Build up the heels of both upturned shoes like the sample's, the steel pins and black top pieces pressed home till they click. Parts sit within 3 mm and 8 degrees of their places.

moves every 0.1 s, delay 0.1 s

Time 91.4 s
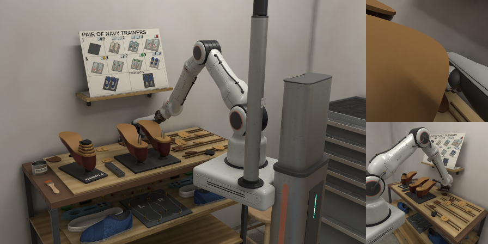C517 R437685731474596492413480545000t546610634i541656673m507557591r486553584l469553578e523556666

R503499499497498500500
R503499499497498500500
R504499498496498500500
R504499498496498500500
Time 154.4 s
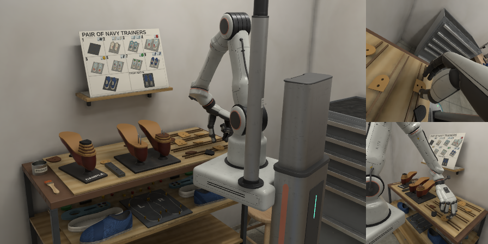C517 R543668712499600497591503542042t521535677i534598678m509598678r486557594l470555585e547527633

R500501500
R500503500
R500507499500501500500
R499512499500503499500
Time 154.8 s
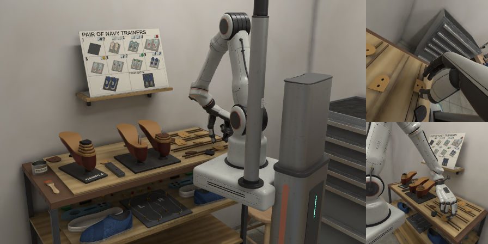C517 R543669712499600497591502542042t521535677i534598678m509598678r486557594l470555585e546527635

R499515500500503499500
R499513500
R500509500t500503500i500498500m500497500
R501504499t500506500i500496500m500495500
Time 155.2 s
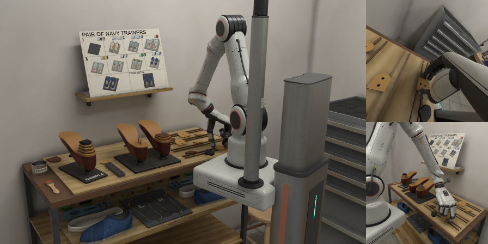C517 R543675712500600497592501539042t521535677i534598678m509598678r486557594l470555585e543530640

R501501499t500501500i500496500m500495500
Ri500496500m500500499
Ri500496500m500500499
Ri500496500
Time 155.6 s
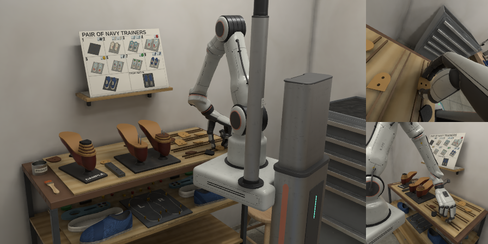C517 R543676712500600497592501539038t521535677i534593678m509596677r486557594l470555585e543530640

Ri500495500m500501500
R500502500500500500500t500506499i500499500m500499500r500500499l500500499
Rt501509498i500498499m500498499r500500496l500501497
R499501499l500500496
R500500499i500497499m500498499r500500496l501500496
Rm500498500r500501496l501501497
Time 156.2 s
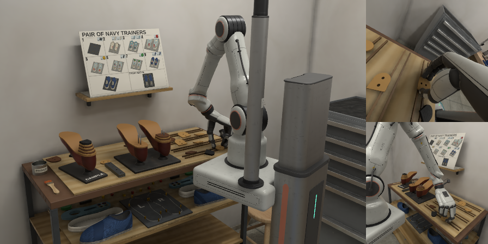C517 R543675712500600497592501539031t522541676i534592678m509595677r486557590l470556582e543530640

R501499500t500502500l500501497
Rl500501498
R500498499r500501498
R500496499t500503500m500499500
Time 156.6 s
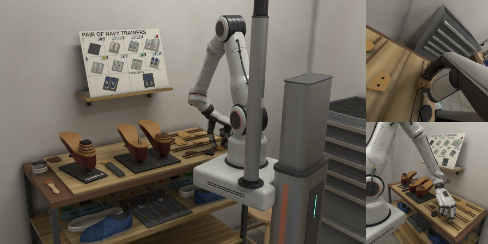C517 R543675712500600497592501539029t522542676i534591677m509594677r486558587l469557578e543530640

R500495500t500504499i499498499m500498499r499501498l500500498
R500495500t500504499r499501497l500501498
R500496499t500505499i499498500m500497499l500501497
R501497499t500506498m500496499r500501497
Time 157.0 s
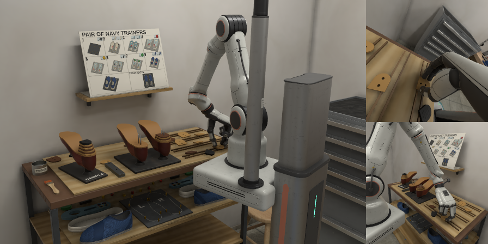C517 R543673712500600497592501539026t522544675i533589677m509594677r486559584l469558576e544529638

Rt500507498i500498500r500501497l501501497
Rr500501497
Rr500502498
Rr500501498
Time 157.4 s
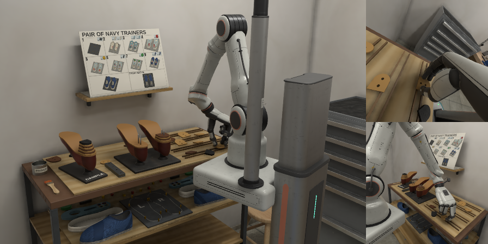C517 R543673712500600497592501539026t522545675i533588677m509595677r486560581l469559573e544529638

Rl500500499
R499500500
R499500499
hold
hold
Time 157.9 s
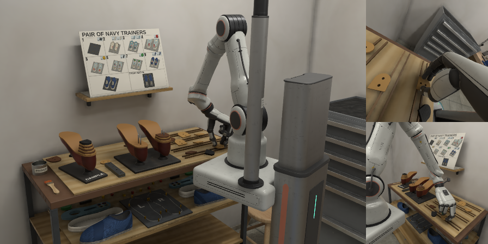C517 R543673712500600497592501539026t522545675i533588677m509595677r486560579l469559572e544529638

hold
R498495499
R493489496
R482483490
R472480484
